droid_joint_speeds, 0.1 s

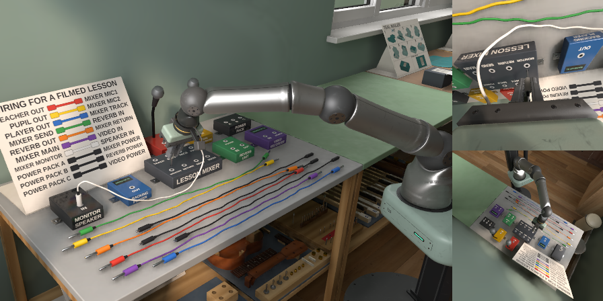R joints 0 60 -33 41 5 65 54, 770 -242 100, 18 -46 -87, 93 36 1, 13. Torso joints 328. Base. Camera 994 938 687, -28 -86 -43, -95 30 3

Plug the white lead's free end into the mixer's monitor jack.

[-0.01, 0.01, 0.00, 0.05, 0.00, -0.05, 0.01, 1.00, 0.000, 0.000, 0.000, 0.00]
